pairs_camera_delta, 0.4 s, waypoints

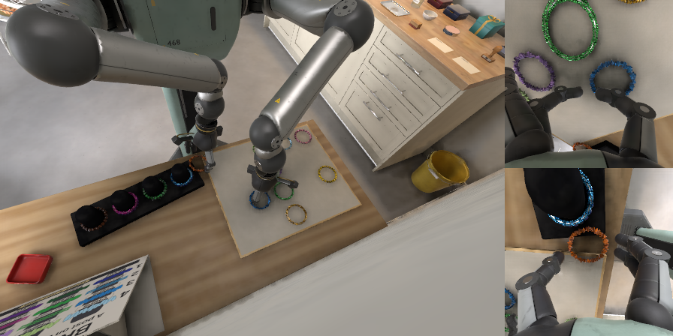R -174 -33 773, -27 56 78, -53 -76 36, 78, tips 0 -49 145, 23 47 147, 0 47 146, -23 102 129. L 31 67 760, -5 40 92, -39 84 -38, 16, tips 0 18 129, 23 -102 129, 0 -16 131, -23 -102 129. Base. Camera 713, 9 -50 -86

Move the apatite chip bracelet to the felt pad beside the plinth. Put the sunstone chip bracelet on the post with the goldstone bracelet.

R: position x=-4 y=+10 z=+15 rotation rx=+0.0 ry=+0.0 rz=+0.0 grip=-19 thumb thumb_x=+0 thumb_y=+10 thumb_z=+0 index index_x=+0 index_y=-10 index_z=+0 middle middle_x=+0 middle_y=-11 middle_z=+0 ring ring_x=+0 ring_y=-1 ring_z=+0 | L: position x=+6 y=+12 z=+15 rotation rx=+0.0 ry=-0.2 rz=+0.0 grip=-11 thumb thumb_x=+0 thumb_y=-5 thumb_z=+0 index index_x=+0 index_y=+0 index_z=+0 middle middle_x=+0 middle_y=+6 middle_z=+0 ring ring_x=+0 ring_y=+0 ring_z=+0 | base forward=+0 left=+0 turn_left=+0.0
